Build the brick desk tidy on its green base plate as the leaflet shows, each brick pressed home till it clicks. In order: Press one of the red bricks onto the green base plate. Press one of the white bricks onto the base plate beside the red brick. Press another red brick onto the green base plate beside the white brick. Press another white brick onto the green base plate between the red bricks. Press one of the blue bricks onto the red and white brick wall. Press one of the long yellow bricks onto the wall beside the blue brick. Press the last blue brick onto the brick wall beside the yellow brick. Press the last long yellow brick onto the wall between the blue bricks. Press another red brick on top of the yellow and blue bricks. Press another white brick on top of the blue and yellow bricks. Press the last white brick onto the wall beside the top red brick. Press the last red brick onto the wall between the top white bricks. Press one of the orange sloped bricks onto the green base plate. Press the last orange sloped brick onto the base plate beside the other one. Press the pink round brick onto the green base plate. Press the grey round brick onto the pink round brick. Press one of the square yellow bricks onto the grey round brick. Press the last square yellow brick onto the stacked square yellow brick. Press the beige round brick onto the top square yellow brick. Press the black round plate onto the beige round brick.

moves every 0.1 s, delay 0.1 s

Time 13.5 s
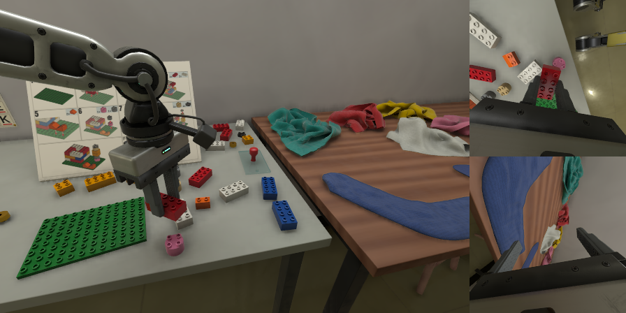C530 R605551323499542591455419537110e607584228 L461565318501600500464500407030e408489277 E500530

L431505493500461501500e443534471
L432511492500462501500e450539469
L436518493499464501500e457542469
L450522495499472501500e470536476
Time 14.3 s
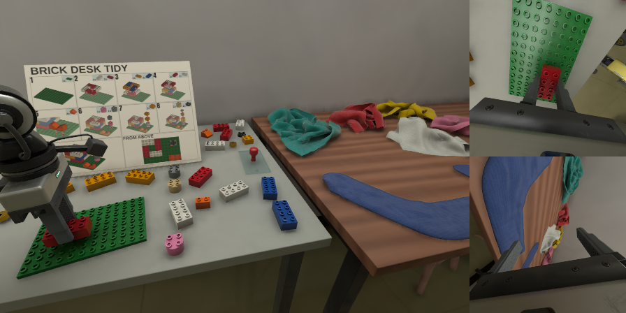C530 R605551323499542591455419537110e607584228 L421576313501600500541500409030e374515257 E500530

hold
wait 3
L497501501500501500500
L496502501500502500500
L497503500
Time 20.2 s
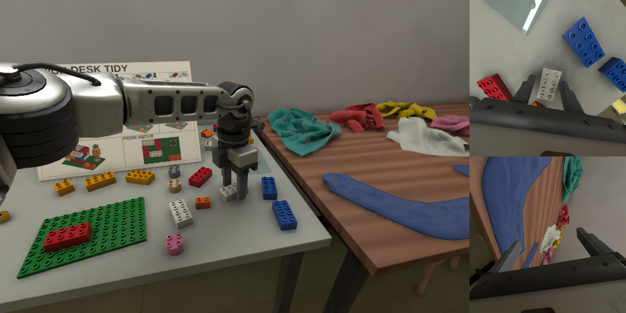C530 R605551323499542591455419537110e607584228 L494581348500600500556500417050e441517300 E500530

L500500500500500500460
L500500500500500500460
hold
hold
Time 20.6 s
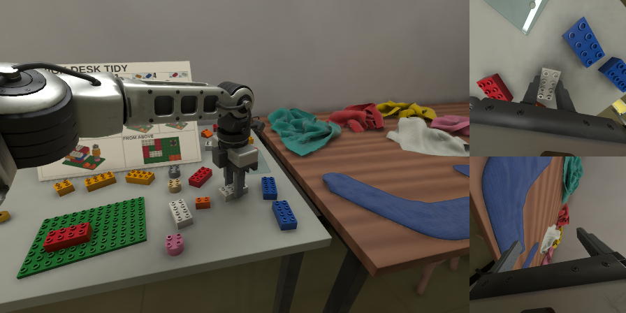C530 R605551323499542591455419537110e607584228 L494581348500600500556500417030e441517300 E500530

hold
L500499500
L499494500500499500500
L495487498500497500500
L479474494500489500500e480479494
L460464489500479500500
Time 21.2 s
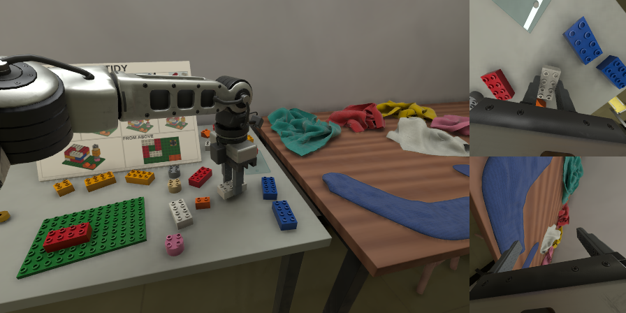C530 R604551323499542591455419537110e607584228 L492577347500600500559500419030e440516299 E500530

L444468484499471500500
L434480481499466500500
L429491479499463500500
L428497478499463501500e442489468
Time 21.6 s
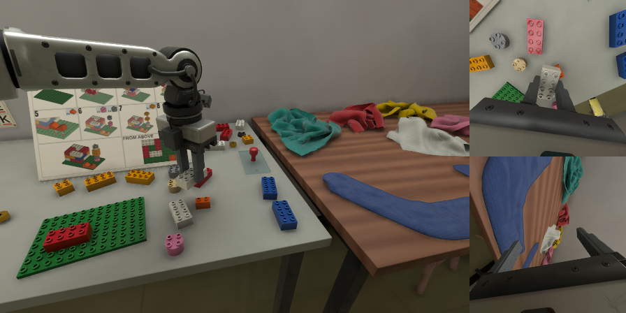C530 R605551323499542591455419537110e607584228 L467565341501600501588500452030e419505292 E500530

L429500479499463501500e447493465
L429501479499462501500e450500463
L429505479499463500500e452509462
L434509481499465500500e456518464
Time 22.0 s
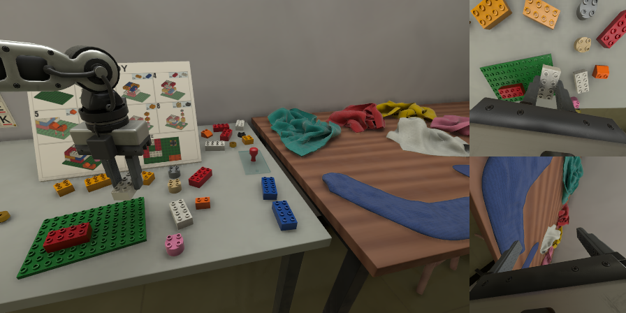C530 R605551323499542591455419537110e607584228 L438565331500600500600499505030e395502277 E500530

L450513486499474501500e467522474
L467516490499483501500e479522485
L484514495500492501500e489514493
L494509499500497501500e496507498
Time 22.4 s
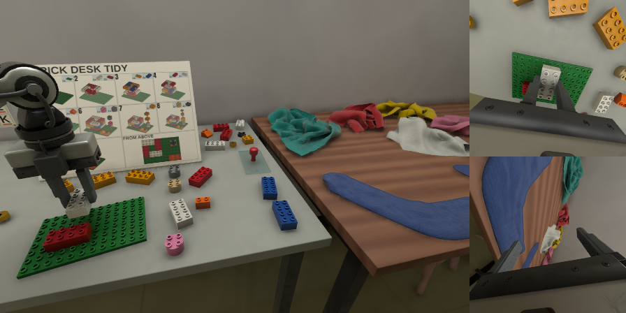C530 R605551323499542591455419537110e607584228 L419571325501600500592500538030e381510265 E500530

hold
hold
hold
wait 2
L500504501
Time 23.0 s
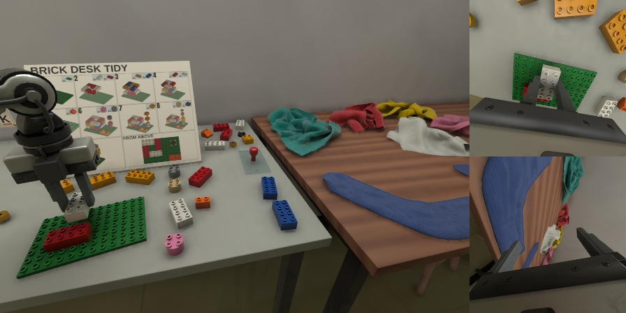C530 R605551323499542591455419537110e607584228 L418572326500600500592500539030e380512265 E500530

L499508501
L499511500
L500510500
L501508499
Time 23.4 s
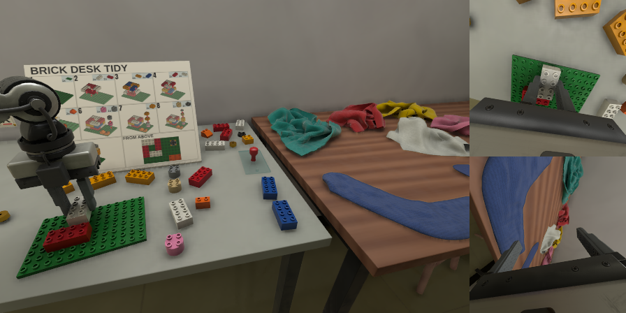C530 R605551323499542591455419537110e607584228 L418575326500600500592500539030e380513265 E500530

L500506499
L500505499
L500505500
L500507500
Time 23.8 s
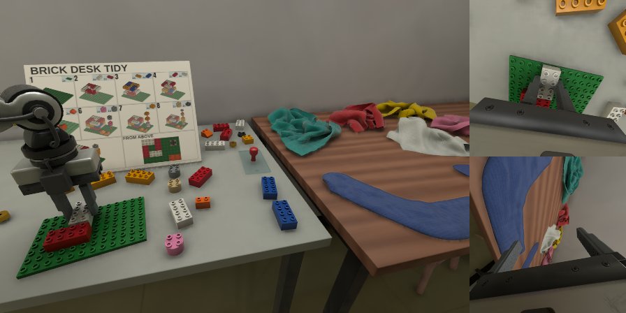C530 R605551323499542591455419537110e607584228 L418578325500600500592500539030e379514266 E500530

L500510500
L500514500
L499518500
L499516500
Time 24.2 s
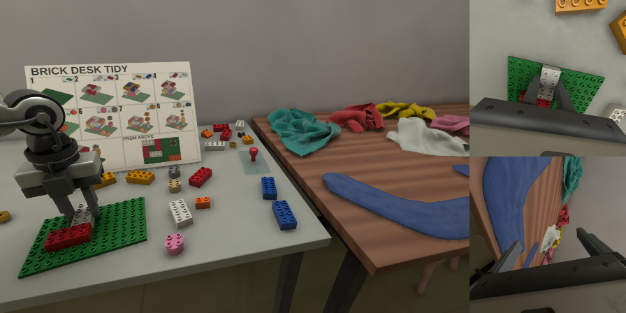C530 R604551323499542591455419537110e607584228 L418579326500600501592500539030e379515266 E500530

hold
L499511499
L499505499
L499502499
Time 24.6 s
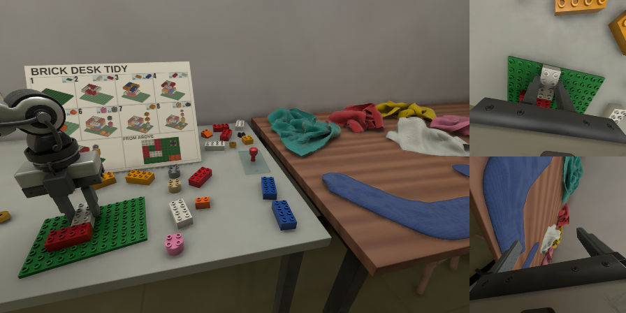C530 R604551323499542591455419537110e607584228 L418579326500600501592500539030e379515266 E500530

L499501499
hold
L500500499
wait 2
L500500500500500500520
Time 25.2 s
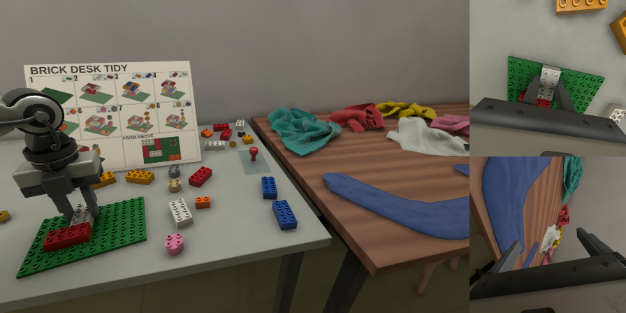C530 R605550323499542591455419537110e607584228 L418579325500600500592500539030e379515266 E500530

hold
hold
hold
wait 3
L501495501500501500500
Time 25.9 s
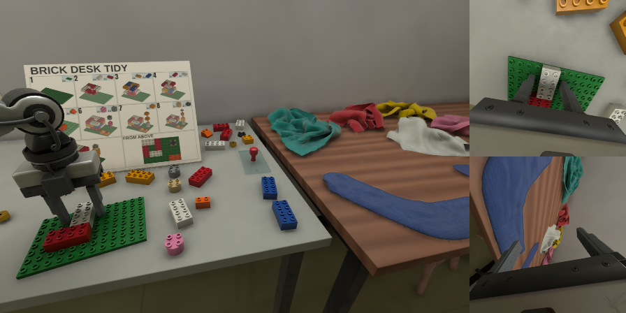C530 R605551323499542591455419537110e607584228 L418579325500600500592500539050e379515266 E500530

L504488503500502500500
L515477510500507500500
L527470519500512500500e523481521
L540475527500517500500
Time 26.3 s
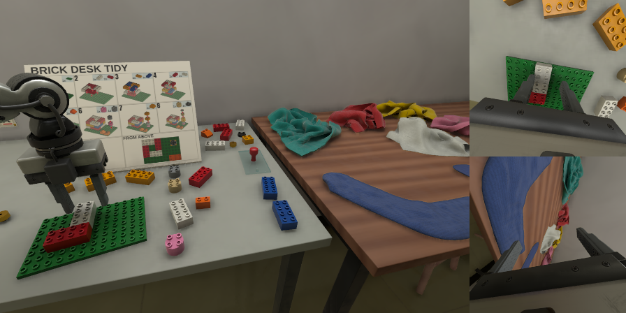C530 R605551323499542591455419537110e607584228 L423572328500600500595500532050e381513268 E500530

L547487531500521500500
L551497533500522500500
L551499534500522500500
L551500534500522500500
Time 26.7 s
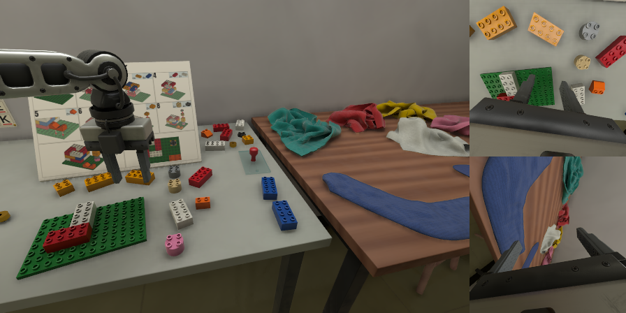C530 R604551323499542591455419537110e607584228 L442567342500600499600500503050e397508282 E500530

L550502534501522499500
L550505534501522499500
L547509532501521500500
L536514524501516500500
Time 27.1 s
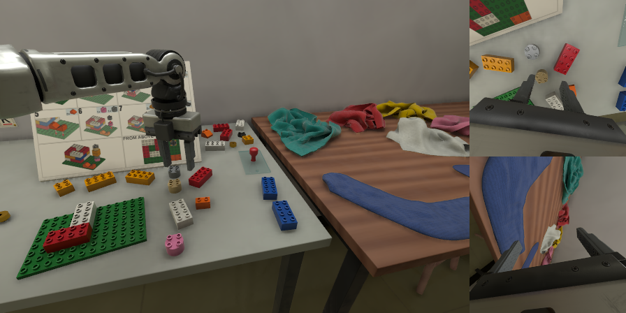C530 R605551323499542591455419537110e607584228 L464568356500600499595500470050e420512296 E500530

L522517515501510500500
L509513508
L502508504
hold
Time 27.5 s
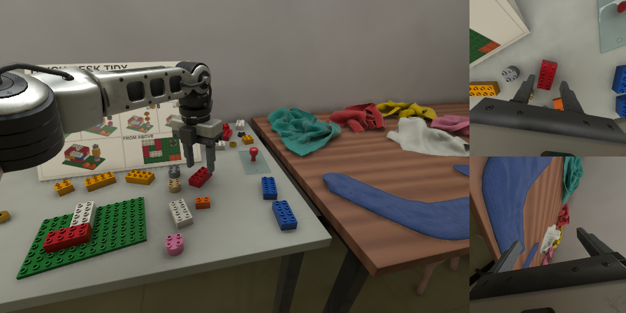C530 R604551323499542591455419537110e607584228 L472574362500600500591500458050e436519300 E500530

L499501500500500500500
hold
hold
L499508501
L498516501500501500500
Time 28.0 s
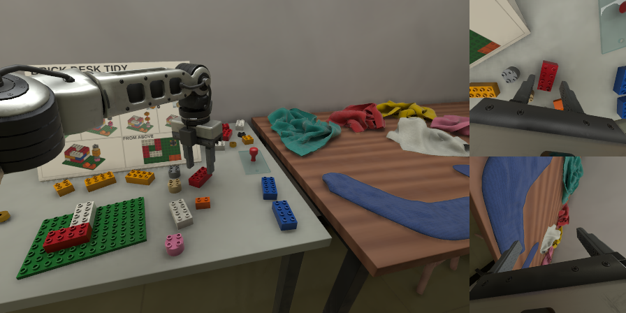C530 R605551323499542591455419537110e607584228 L472575362500600500591500458050e435519300 E500530

L498517501
L499512500
L500506500
hold
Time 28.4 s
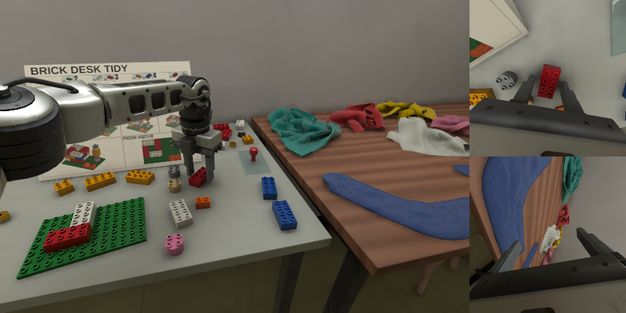C530 R605551323499542591455419537110e607584228 L471581362500600500591500458050e435522301 E500530

hold
hold
L500500500500500500460
L500500500500500500460
L500500500500500500468
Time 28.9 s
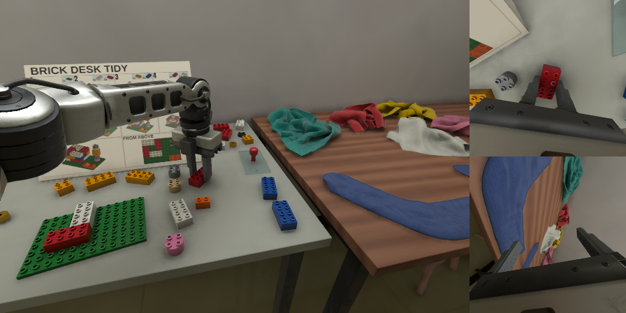C530 R605551323499542591455419537110e607584228 L471581362500600500591500458031e435522301 E500530

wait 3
L500497500
L499492499
L489480494500503500500
L473467485500508500500e465474489
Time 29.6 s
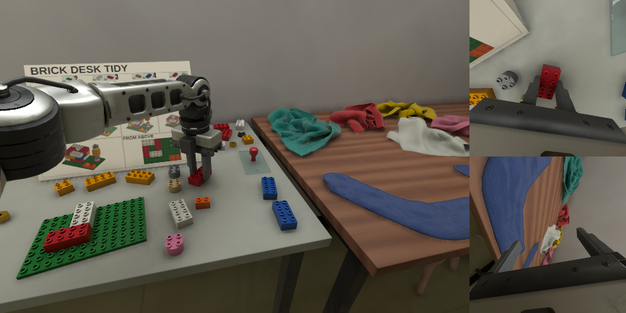C530 R605551323499542591455419537110e607584228 L471579362500600500591500458030e434521300 E500530

L457465476500513500500
L446474469500517500500
L440486466499520500500
L437494465499520500500
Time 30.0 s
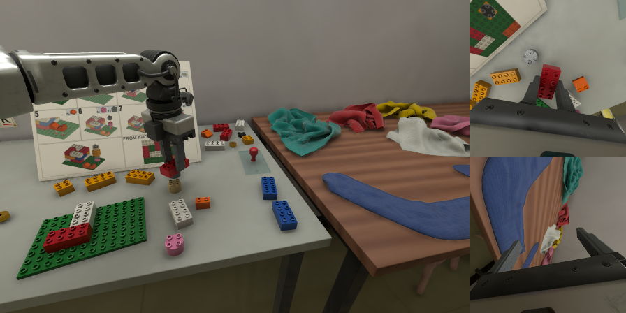C530 R604551323499542591455419537110e607584228 L455567353500600501582501442030e414511293 E500530

L437499464499520500500
L437501464499520500500
L438503465499520500500e454509457
L439506465499520500500e459512455
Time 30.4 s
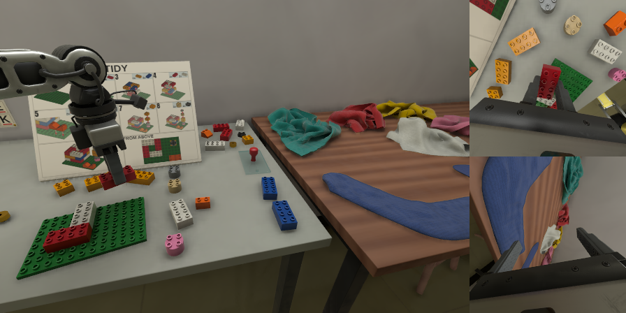C530 R605551323499542591455419537110e607584228 L429565338500600501561501421030e389512277 E500530

L448510470499517501500
L463515479499511501500
L480516489499506501500
L492511496
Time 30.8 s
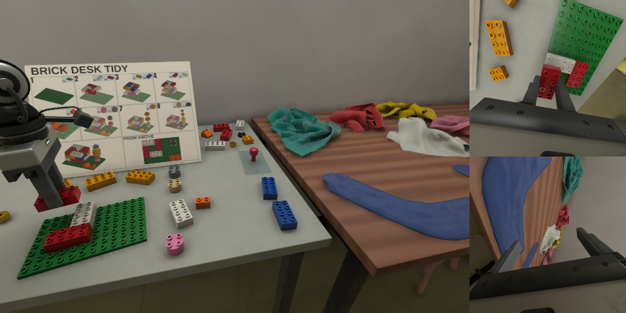C530 R605551323499542591455419537110e607584228 L408569325500600500541500409030e375518261 E500530

L498505499500501500500
L500502500
hold
hold
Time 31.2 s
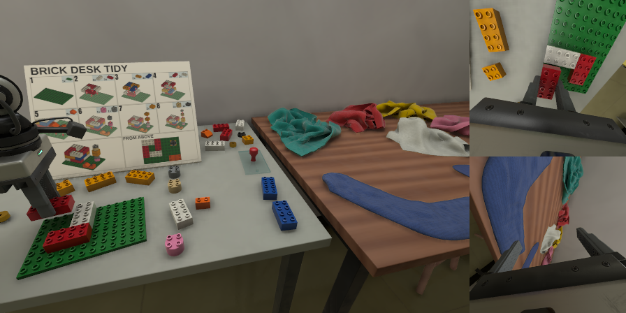C530 R605551323499542591455419537110e607584228 L406572324500600500539500408030e374520259 E500530

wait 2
L499503500
L498507500
L499510499
L501510500
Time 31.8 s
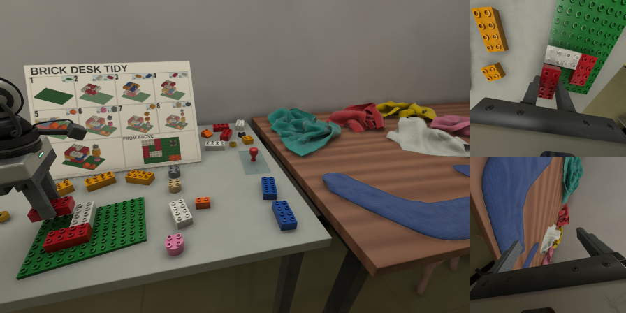C530 R605551323499542591455419537110e607584228 L405574324500600500539500408030e374520259 E500530

L501508500
L501506501
L500505500
L500505500
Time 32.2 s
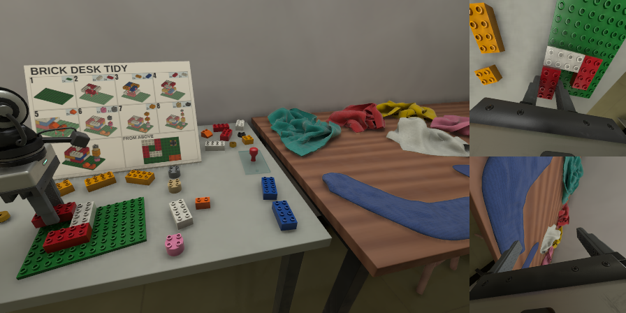C530 R605551323499542591455419537110e607584228 L406577324500600500539500408030e374521260 E500530

L500507500
L500510500
L500514500
L500517499
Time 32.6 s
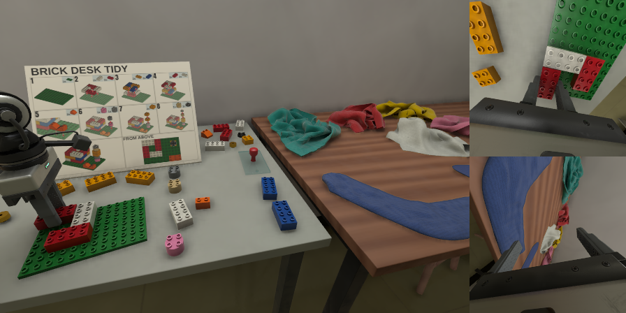C530 R604551323499542591455419537110e607584228 L406579325500600501539501408030e374522260 E500530

L500516499
hold
L499510499
L499505499
L499502499
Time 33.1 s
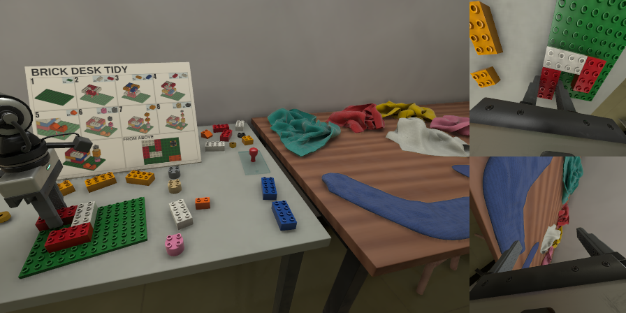C530 R604551323499542591455419537110e607584228 L406579325500600501539501408030e374522260 E500530

L500500499
hold
L500500500
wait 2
L500500500500500500511
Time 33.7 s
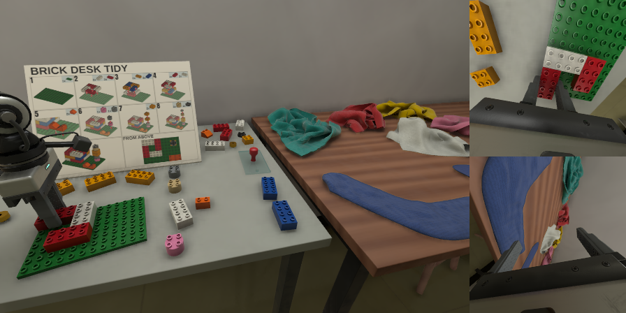C530 R605551323499542591455419537110e607584228 L406579324500600500539500408030e374522260 E500530

hold
hold
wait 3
L500497500
L501492500500501500500
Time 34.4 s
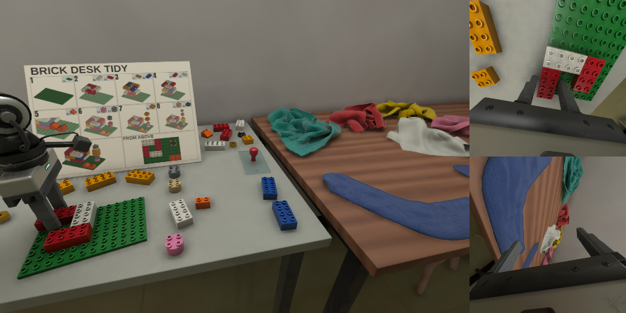C530 R605551323499542591455419537110e607584228 L406579324500600500539500408041e374522260 E500530

L510482502500507500500
L524472503500517500500e510485512
L538472505500526500500e516481519
L548482506500534500500
